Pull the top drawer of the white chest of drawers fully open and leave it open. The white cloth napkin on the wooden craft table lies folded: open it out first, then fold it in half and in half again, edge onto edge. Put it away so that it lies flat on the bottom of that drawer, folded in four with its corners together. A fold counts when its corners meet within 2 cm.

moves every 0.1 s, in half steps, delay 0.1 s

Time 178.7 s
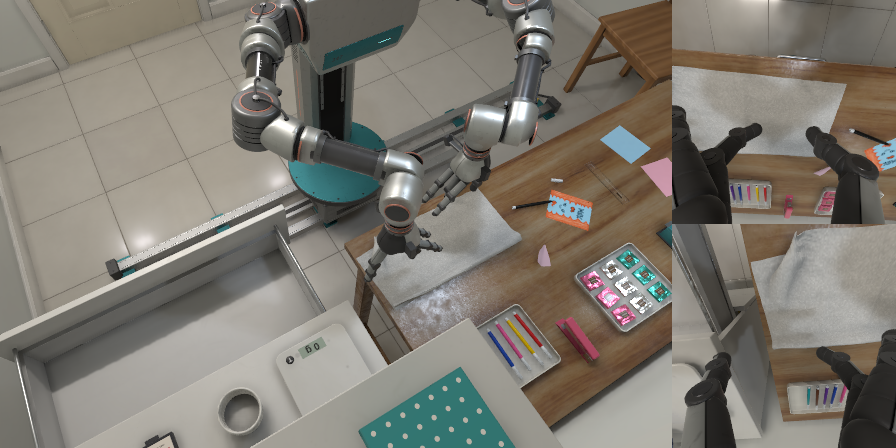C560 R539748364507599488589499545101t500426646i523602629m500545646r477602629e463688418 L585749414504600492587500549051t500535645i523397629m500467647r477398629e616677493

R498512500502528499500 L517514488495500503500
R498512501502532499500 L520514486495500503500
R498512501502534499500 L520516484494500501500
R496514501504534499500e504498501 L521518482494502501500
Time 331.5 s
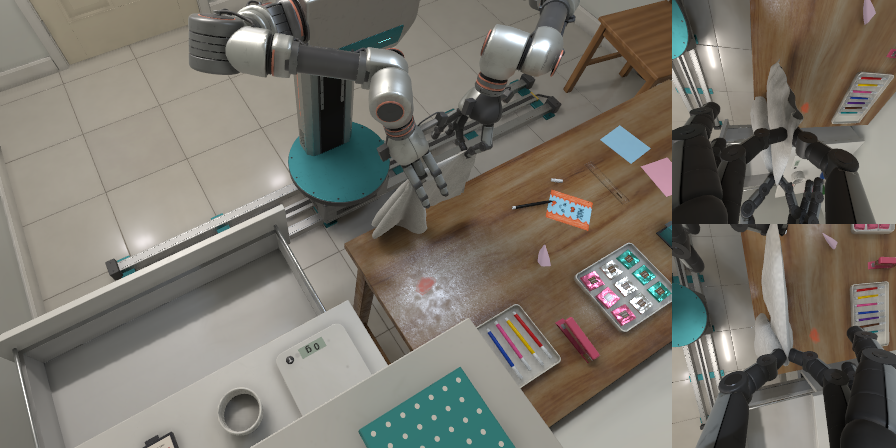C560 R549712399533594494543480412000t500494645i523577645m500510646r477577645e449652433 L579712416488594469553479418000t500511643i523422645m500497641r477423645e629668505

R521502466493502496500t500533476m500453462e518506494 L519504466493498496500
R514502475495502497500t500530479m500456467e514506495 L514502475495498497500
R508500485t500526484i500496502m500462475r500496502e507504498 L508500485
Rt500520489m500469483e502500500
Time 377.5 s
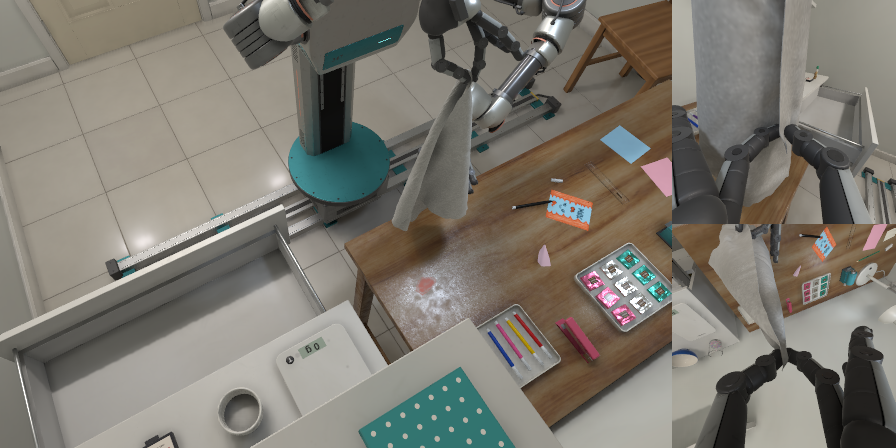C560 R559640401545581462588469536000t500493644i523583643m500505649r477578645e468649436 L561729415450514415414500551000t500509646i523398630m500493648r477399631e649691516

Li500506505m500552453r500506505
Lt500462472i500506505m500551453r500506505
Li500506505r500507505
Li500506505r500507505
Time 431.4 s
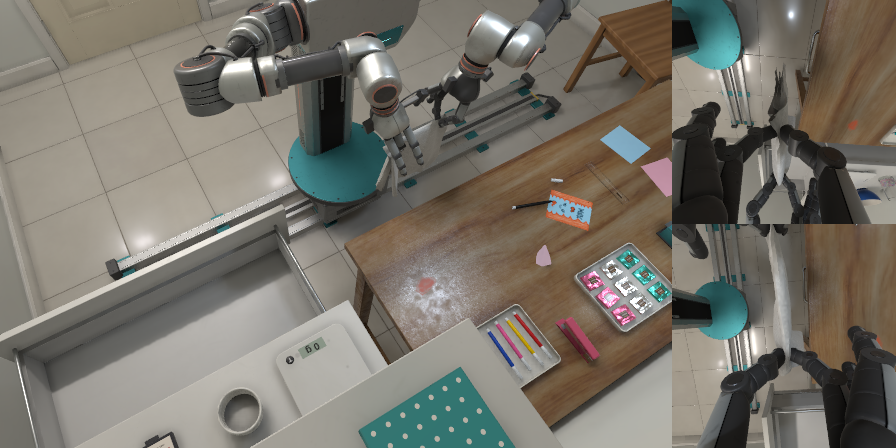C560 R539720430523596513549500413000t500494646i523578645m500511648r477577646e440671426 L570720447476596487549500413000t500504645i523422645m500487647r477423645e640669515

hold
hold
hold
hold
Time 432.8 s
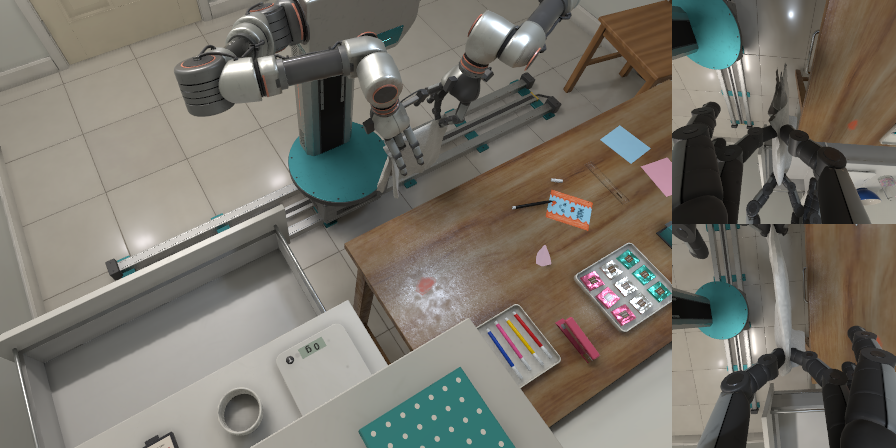C560 R539720430523596513549500413000t500494646i523578645m500511648r477577646e440671426 L570720447476596487549500413000t500504645i523422645m500487647r477423645e640669515

B500493500
B500487500
B500479500
B501472500
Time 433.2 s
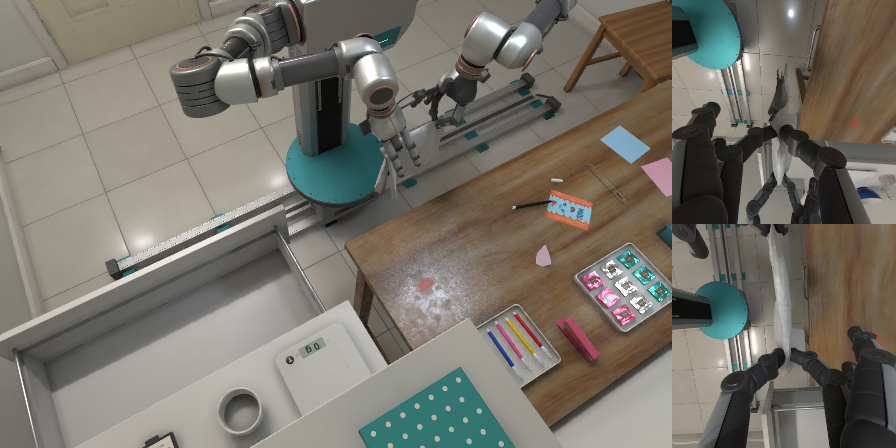C560 R536720428523596513549500413000t500494646i523578645m500511648r477577646e437671424 L567720445476596487549500413000t500504645i523422645m500487647r477423645e638669514

B501466501
B500461501
B500455501
B500450500
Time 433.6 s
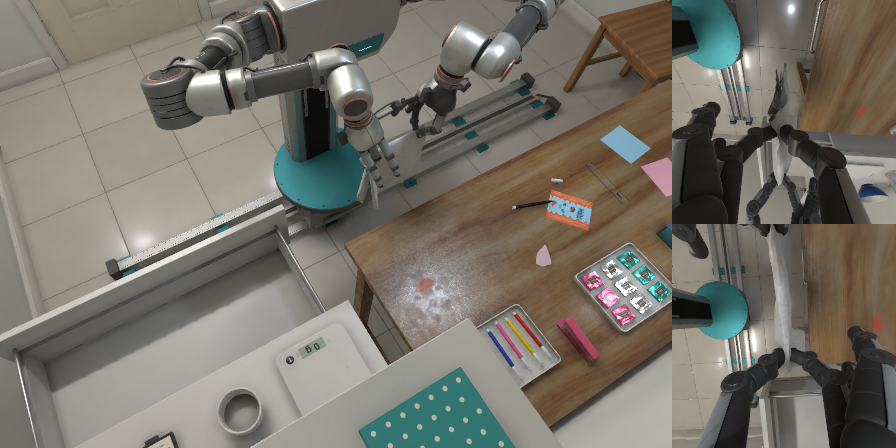C560 R522720421523596513549500413000t500494646i523578645m500511648r477577646e425671417 L553720438476596487549500413000t500504645i523422645m500487647r477423645e626669507

B501445500
B501441501
B500437501
B500434501
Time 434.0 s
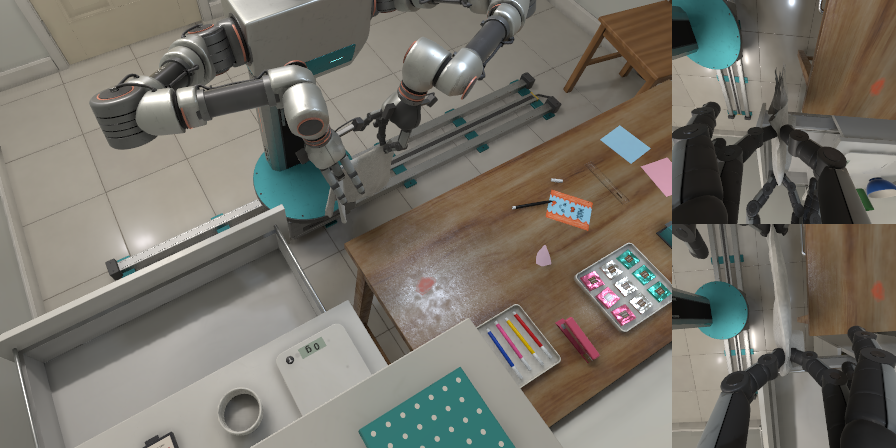C560 R501720408523596514549500413000t500494646i523578645m500511648r477577646e405671406 L532720425476596487549500413000t500504645i523422645m500487647r477423645e605669496

B501432501
B501430501
L500502498 B500428500
B500428500
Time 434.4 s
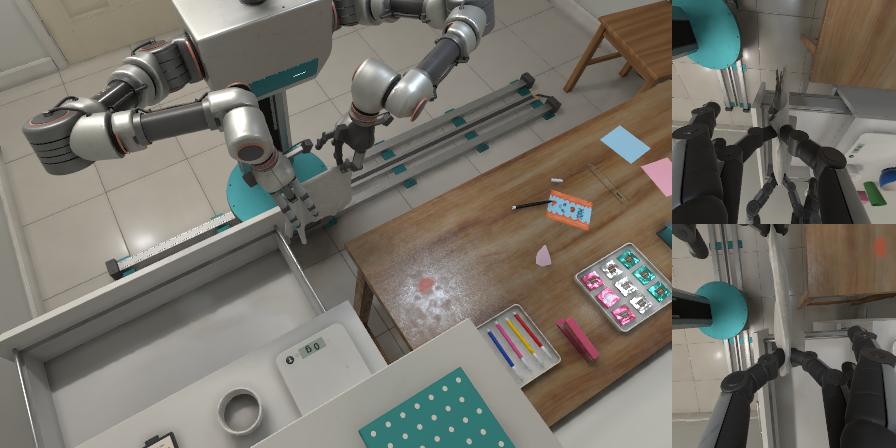C560 R475720394523596514550500413000t500494646i523578645m500511648r477577646e379671391 L506720411476596487549500413000t500504645i523422645m500487647r477423645e579669481

B500428501
B500429501
B500431501
B500433501
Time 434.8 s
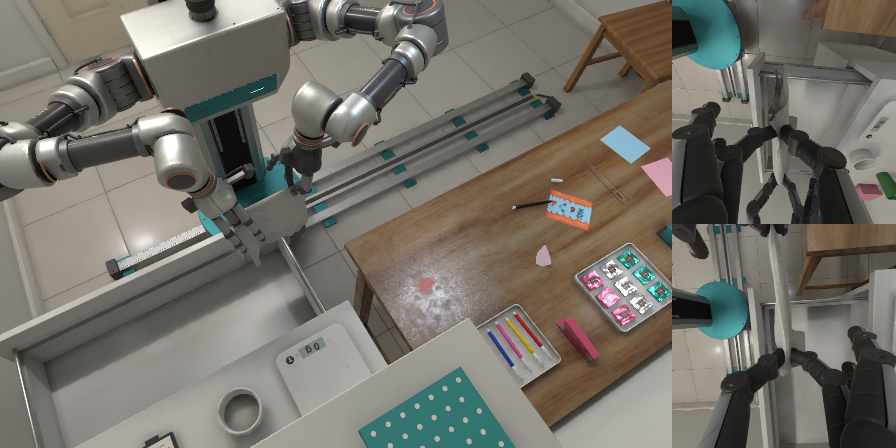C560 R450720381523596514550500413000t500494646i523578645m500511648r477577646e351671375 L481720398477596487549500413000t500504645i523422645m500487647r477423645e551669466

B501435501
B500438500
B499442500
B500447501
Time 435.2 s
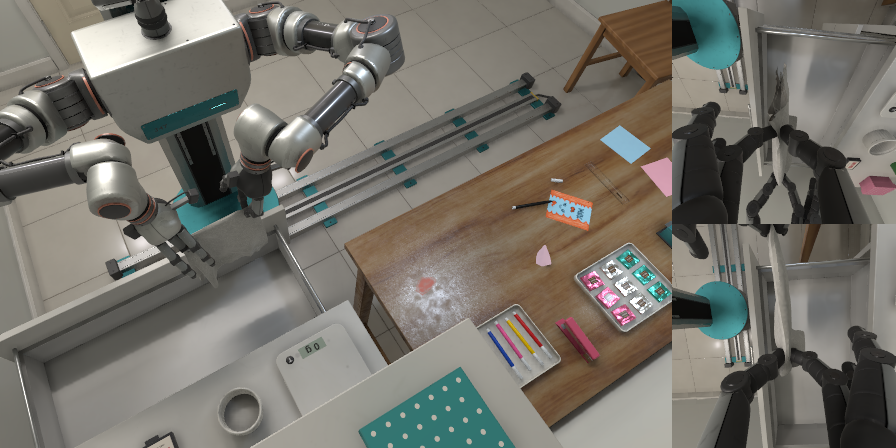C560 R423720365523596514550500413000t500494646i523578645m500511648r477577646e327671361 L454720382477596487550500413000t500504645i523422645m500487647r477423645e526669453

B501452501
B500457500
B499463500
B500469500
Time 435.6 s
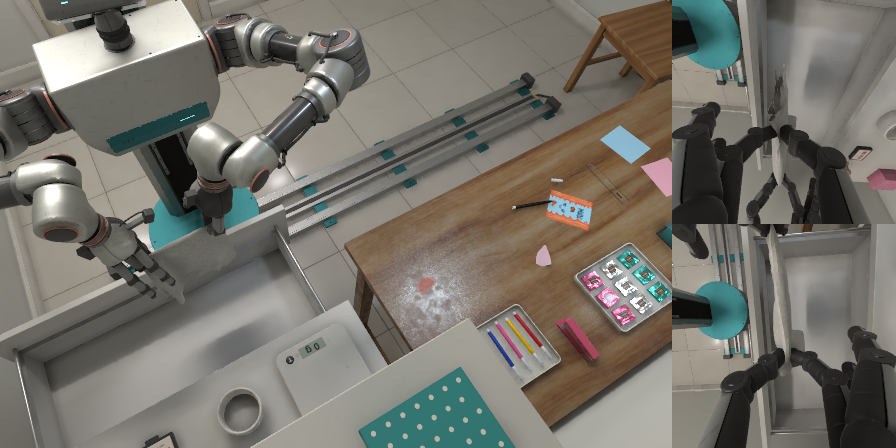C560 R405720355523596514550501413000t500494646i523578645m500511648r477577646e308671351 L436720372477596487550500413000t500504645i523422645m500487647r477423645e507669442

B501475500
B500481501
B499488501
R501498502
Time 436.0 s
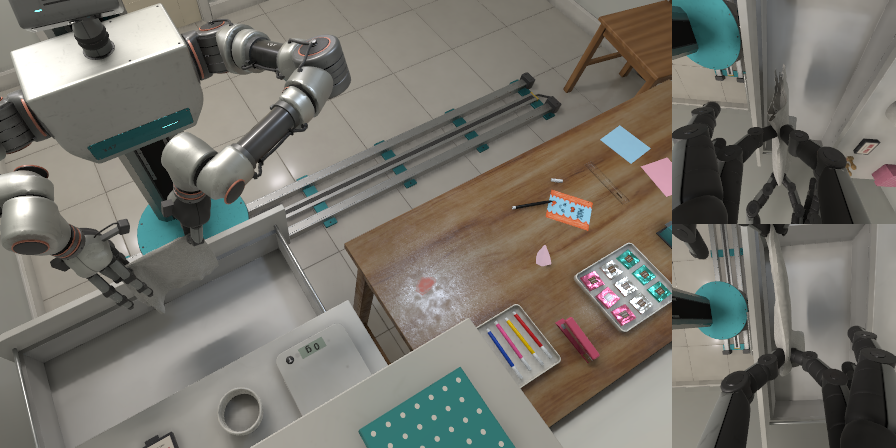C560 R396721350523596514550501413000t500494646i523578645m500511648r477577646e298671345 L427720367477596487550500413000t500504645i523422645m500487647r477423645e497669437

hold
hold
hold
hold
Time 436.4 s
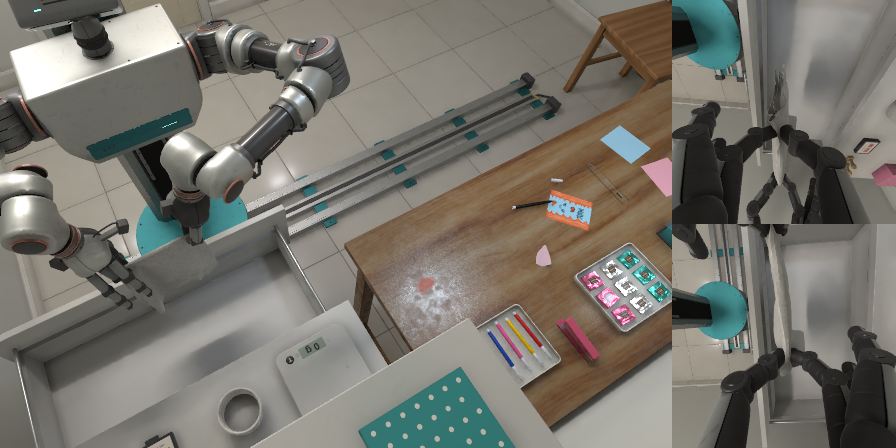C560 R396720350523596514550500413000t500494646i523578645m500511648r477577646e297671344 L427720367476596486550500413000t500504645i523422645m500487647r477423645e497669436

hold
hold
hold
hold
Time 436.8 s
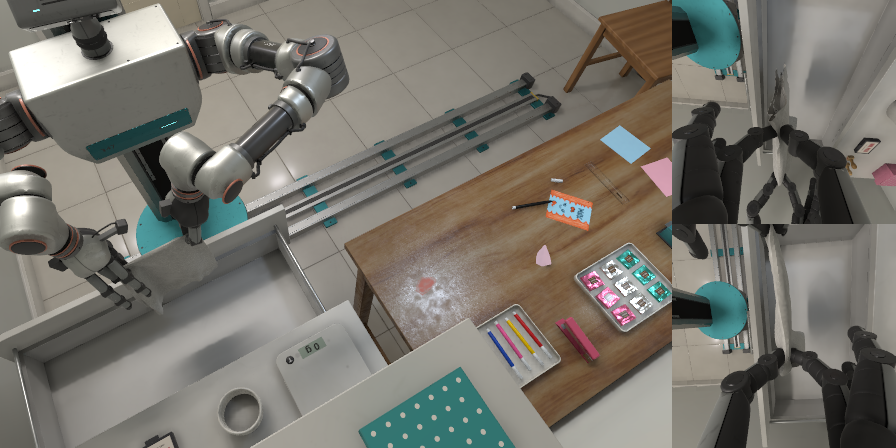C560 R396720350523596514550500413000t500494646i523578645m500511648r477577646e297671344 L427720367477596487550500413000t500504645i523422645m500487647r477423645e496669436

hold
hold
hold
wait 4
R495524505504500501500 L495524505504502501500
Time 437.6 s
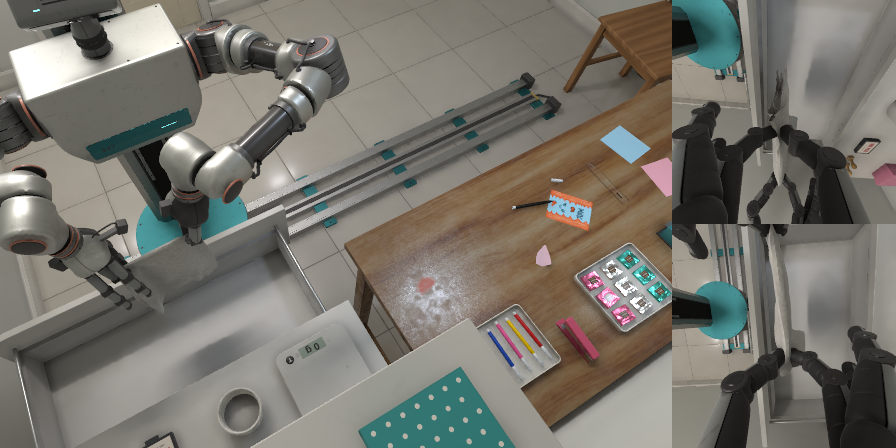C560 R396720350523596514550500413000t500494646i523578645m500511648r477577646e297671344 L427720367477596487550500413000t500504645i523422645m500487647r477423645e496669436

R489550510507498504500 L489550510507502504500
R487568511509498504500 L487568511509504506500
R487576511509498504500 L487574511509504506500
R486580513509498506500e496532491 L486578513509504504500
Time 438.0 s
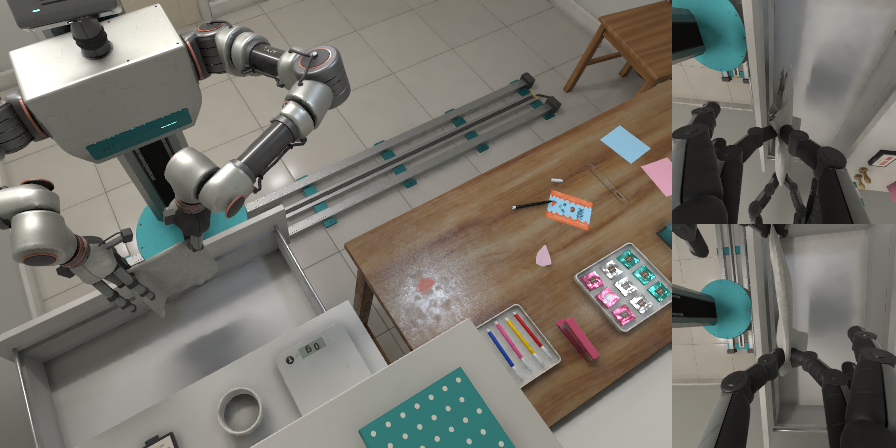C560 R394732352520596519551506414000t500494646i523578645m500511648r477577646e296676343 L424732369473596492548506412000t500504645i523422645m500487647r477423645e497675434

R486580513509498506500e498530491 L485580511511504505500
R488582505509498504500e502536490 L489582503509504506500
R495582495507500504500 L495582495507504504500
R505576479 L505578479502502500500
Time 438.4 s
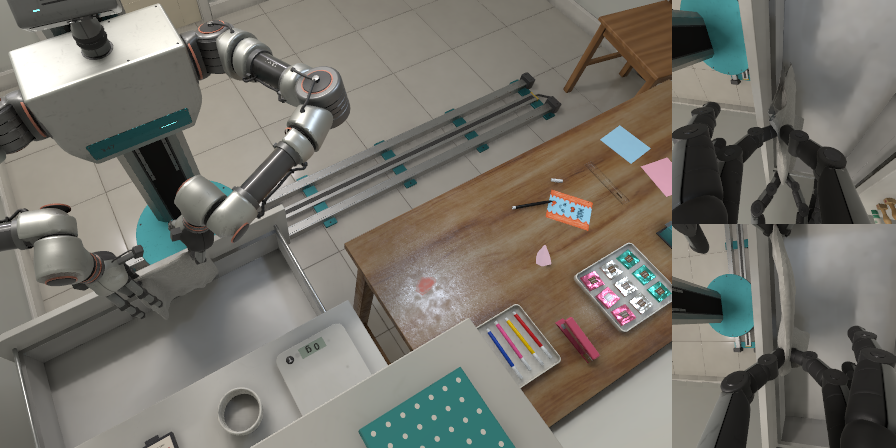C560 R391750354516595526552514416000t500494646i523578645m500511648r477577646e296683341 L422749371469595500545514412000t500503645i523422645m500487647r477423645e498685431

R513570464499500498500 L513570464498500500500
R519564455493502496500t500522488m500467481 L519564455493498496500
R525558450489504495500t500525485m500462476 L525560450489496495500
R528554447485504492500t500529482m500458471e522520493 L528554447487496495500
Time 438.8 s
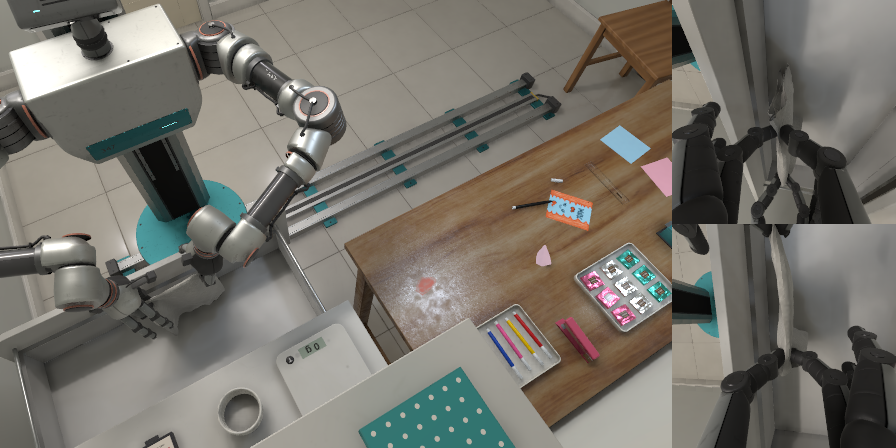C560 R394765346517596524551512415000t500494646i523578645m500511648r477577646e300692338 L425765363471596497545511412000t500504645i523422645m500487647r477423645e496695427

R528554445483504492500t500532479m500454466 L530554446485496492500
R530554446486504490500t500534476m500451461 L529554448484494490500
R530556446486506490500t500537472m500448455 L528554447485494492500
R528556447485506492500 L528556447487496493500
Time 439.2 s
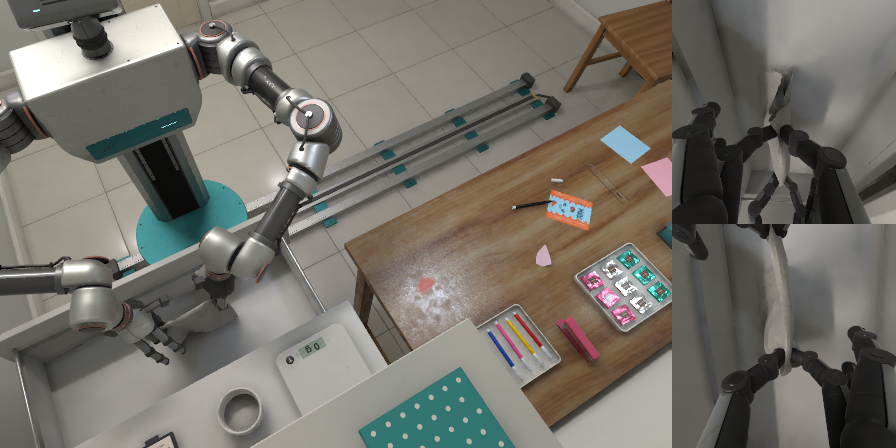C560 R401777334523596514549501413000t500495646i523578645m500511648r477577646e305697337 L432777351477596487549500413000t500504645i523422645m500487647r477423645e494701424

R527558449487504493500 L529560449487496493500e482526483
R527558449487504493500 L529558449487496495500
R529556448489504495500 L529556448489498495500
R528554447491502496500e535530498 L527554451491498496500
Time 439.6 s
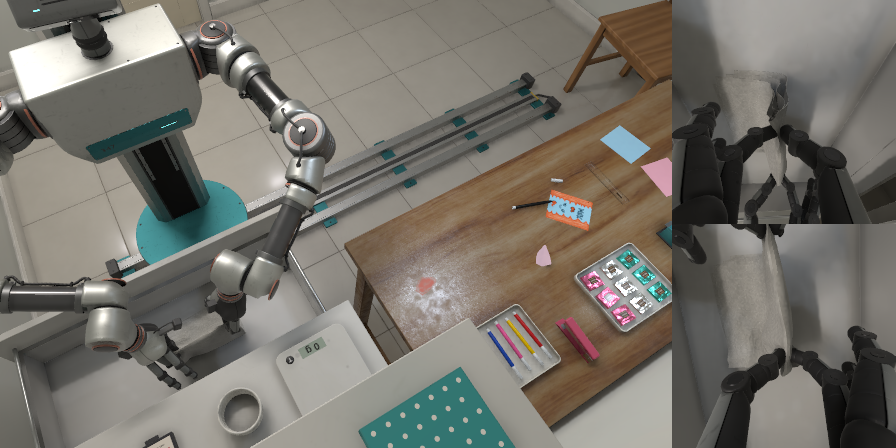C560 R407790322528596505546491412000t500495646i523578645m500511648r477577646e310705336 L438790339481596479551491414000t500504645i523422645m500487647r477423645e490707420

R527548451491502494500e535528498 L527550451491496496500
R523540456493502496500e531528501 L523540456493498496500
R520532460495502497500e531522501 L522532462495498497500
R518526467 L518526469
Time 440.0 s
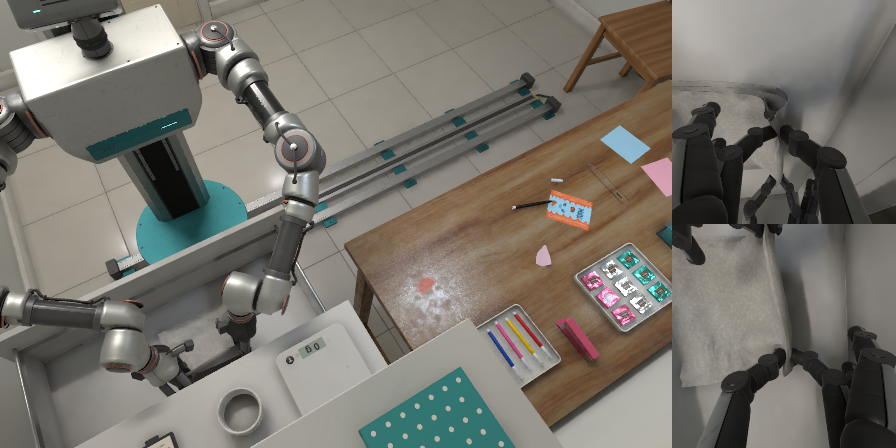C560 R413800312530595500545486412000t500495646i523578645m500511648r477577646e318712336 L444800329484595474551485415000t500504645i523422645m500487646r477423645e485716417

R512520476496502499500 L514522477
R508510485t500532477i500498501m500452463r500499500 L507510487498500500500
Rt500528482i500496502m500458472r500496501 L503502497
Rt500522487i500495502m500465480
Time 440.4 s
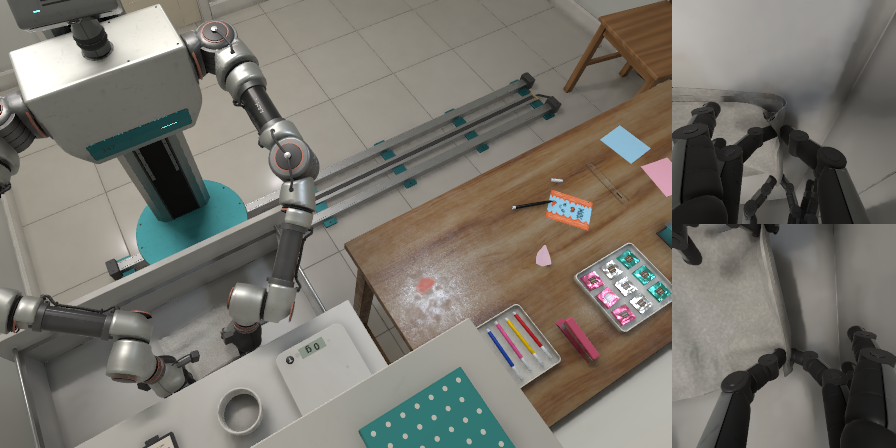C560 R415804308531595498544484412000t500495646i523577646m500511648r477577646e323715336 L446804325484595473552484416000t500504645i523422645m500487646r477423645e481721415

Rt500520489i500498501m500469483 L500500500498500500500
Ri500500499r500501500
Ri500502499r500502499
Rr500503499
Ri500502499
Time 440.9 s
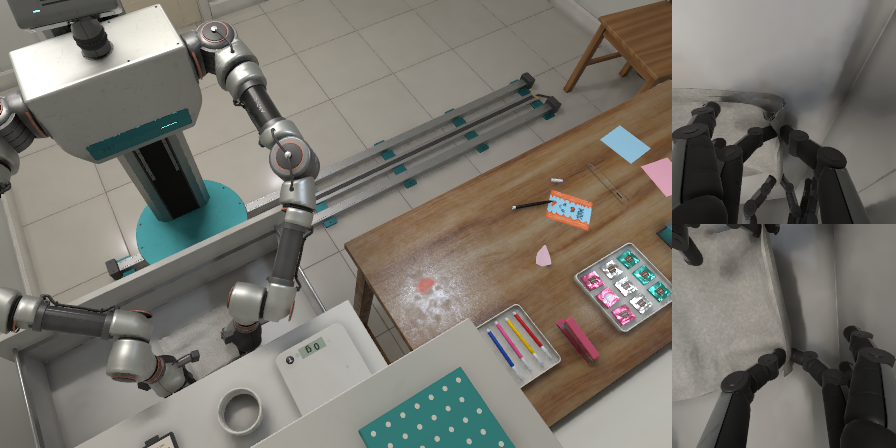C560 R415804308531595498544484412000t500495646i523574647m500511648r477575646e323715336 L446804325485595472552484416000t500504645i523422645m500487646r477423645e481721416

Ri500502499 Lt500470478i500498499m500546466r500497499
Lt500489491i500488494m500527484r500489495
Lt500514499i500484491m500499498r500480488
Rr500501500 Lt500523500i500479486m500487500r500482488
Lt500525501i500485489m500483501r500485489
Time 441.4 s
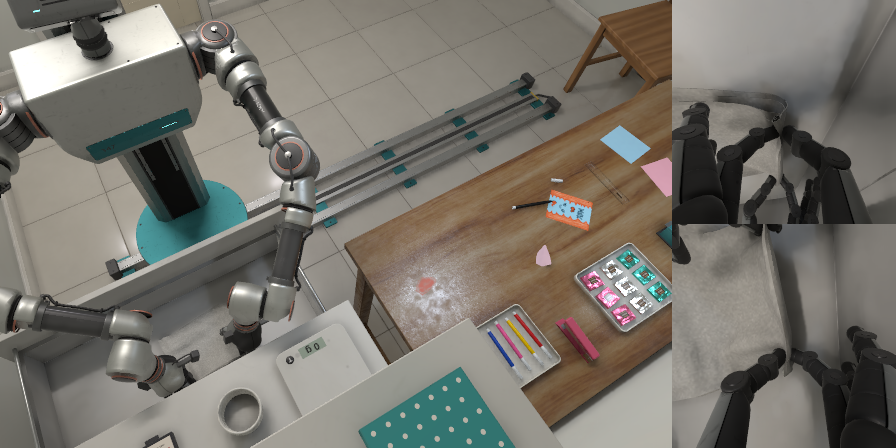C560 R415804308531595498544484412000t500495646i523577645m500511648r477577645e323715336 L446803325485595472552483416001t500508644i523410639m500490645r477410638e481721416

Lt500519501i500492493r500491493
Lt500508501i500496496m500494501
Lt500501500i500497497
Li500496496
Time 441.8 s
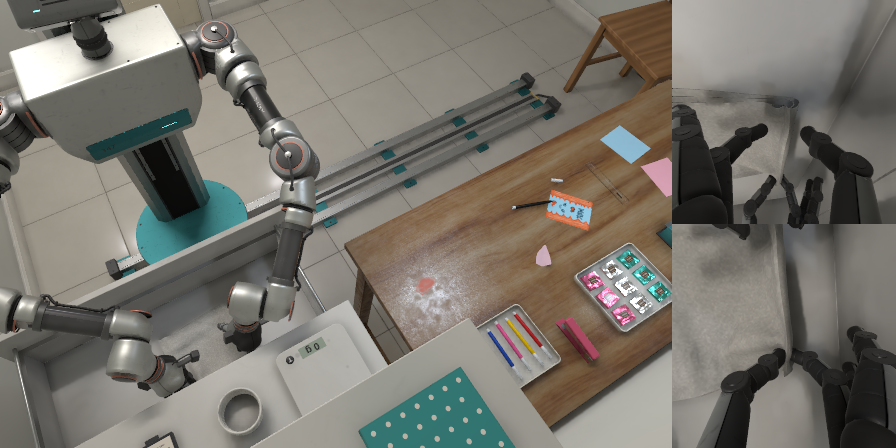C560 R415804308531595498544484412000t500495646i523577645m500511648r477578645e323715336 L446803325485595472552483416037t500528645i523401633m500474646r477398630e481721416

Li500496496m500501500
Li500496496
Li500496496
Li500496496
hold
L500490500
L502474500
L505456505500502498500i500496496
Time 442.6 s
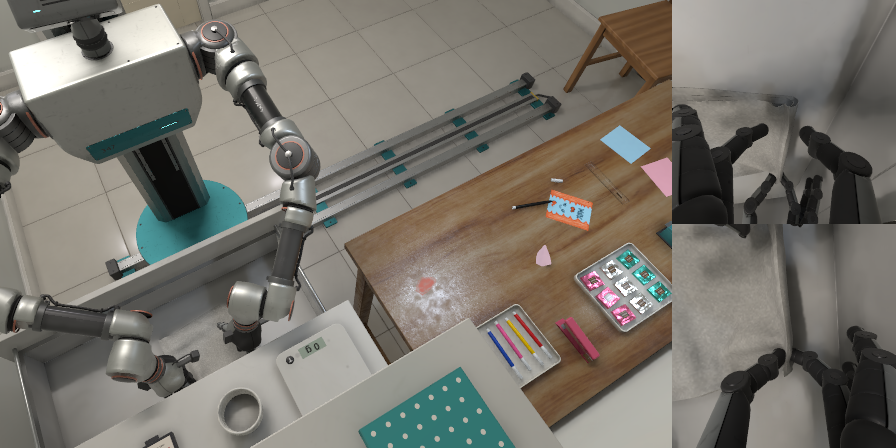C560 R415804308531595498544484412000t500495646i523577645m500511648r477578645e323715336 L446802325485595472552483416035t500527645i523402633m500474647r477398629e481720416

L503440511503506497500
L497446522507514496500
L492466531510524492500
L489484534511530488500i500496496
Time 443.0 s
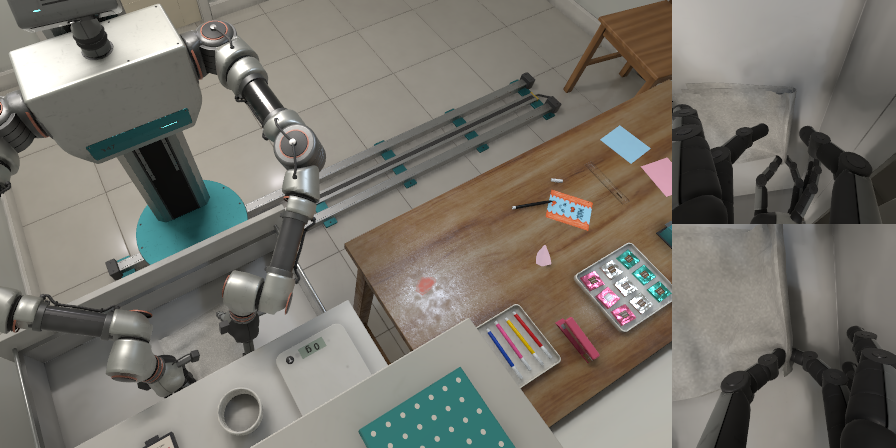C560 R415803308531595498544483412000t500495646i523577645m500511648r477578645e323715336 L446791329486596476545485412035t500527645i523402633m500474647r477398629e484713417

L487496536511532488500
L485500537511532488500i500494494
L487502538511530488500
L487500538511530488500
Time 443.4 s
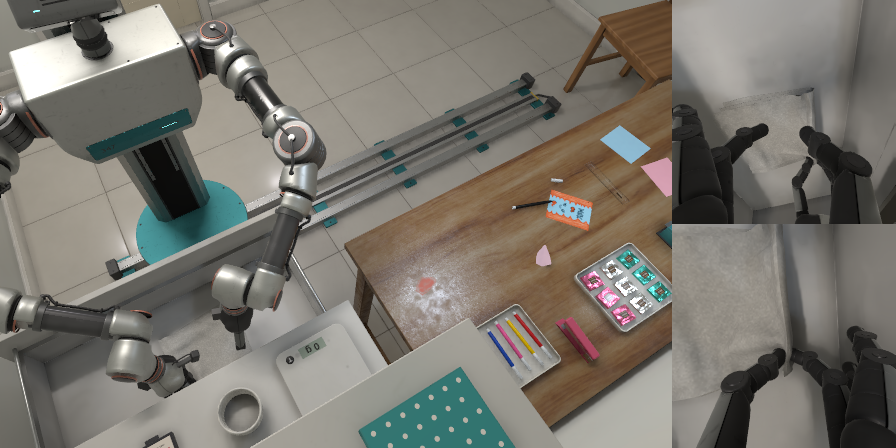C560 R415804308531595498544484412000t500495646i523577645m500511648r477578645e322715336 L443790337490599487521489403035t500527645i523402633m500474647r477398629e485709416

L487500538513530489500i500496496
L485502537513532489500
L485506537511532488500
L485510535511532490500
